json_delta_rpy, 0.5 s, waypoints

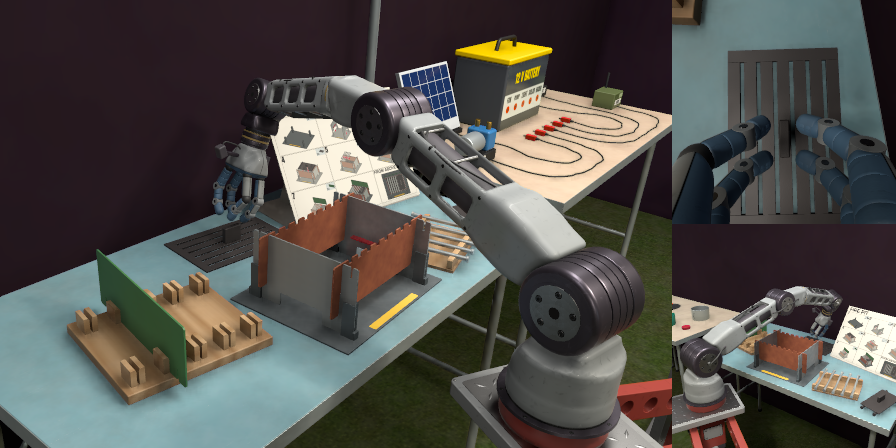R 599 -715 73, 35 14 -93, 36 -93 0, 22, tips 18 -19 146, 18 19 147, -18 18 146, -18 -18 147. Base. Camera 972 585 681, -39 -82 -42, -91 41 6

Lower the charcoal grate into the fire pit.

{"arm": {"position": {"x": 0.2, "y": -1.0, "z": -44.1}, "thumb": {"thumb_x": 0.0, "thumb_y": 0.3, "thumb_z": -0.3}, "index": {"index_x": 0.0, "index_y": 0.7, "index_z": 0.0}, "middle": {"middle_x": 0.0, "middle_y": 1.0, "middle_z": 0.0}, "ring": {"ring_x": 0.0, "ring_y": -1.0, "ring_z": 0.0}}, "base": {"forward": 0.1, "left": 0.0, "turn_left": 0.0}}
